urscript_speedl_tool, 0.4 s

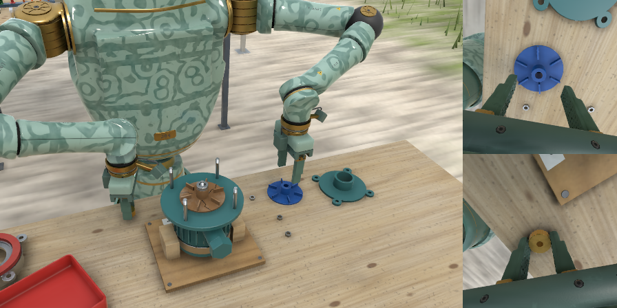R -220 699 735, -1 100 0, 5 0 -100, 29. L 169 643 834, 1 100 -1, 38 -1 -93, 64. Base. Camera 720, 2 58 81, 100 -4 0

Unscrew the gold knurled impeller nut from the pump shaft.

speedl(in_tool([0.000, 0.001, 0.015, 0.00, 0.00, 0.00]), a=5) # right
rq_move(254) # right
speedl(in_tool([0.000, 0.000, 0.000, 0.00, 0.00, 0.00]), a=5) # left
rq_move(108) # left
set_base([0.000, 0.000, 0.000])
